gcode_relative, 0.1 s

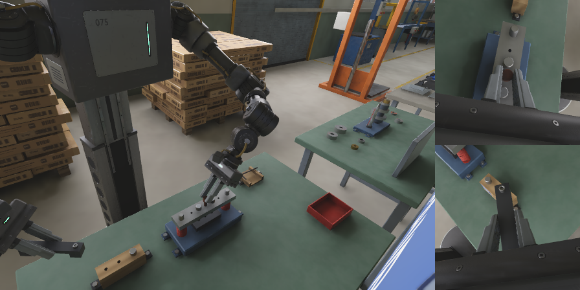R 354 -384 153, 50 50 -71, 70 -71 0, 24. L 486 -8 131, -11 -61 -79, -98 19 0, 17. Base. Camera 828 -402 670, -52 65 -55, 75 66 6

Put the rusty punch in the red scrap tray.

T1 G91 G1 X0.0 Y0.0 Z0.0 A0.0 B0.0 C0.0 S0.4
T2 G91 G1 X2.0 Y2.6 Z9.9 A-0.2 B0.0 C0.8 S0.0
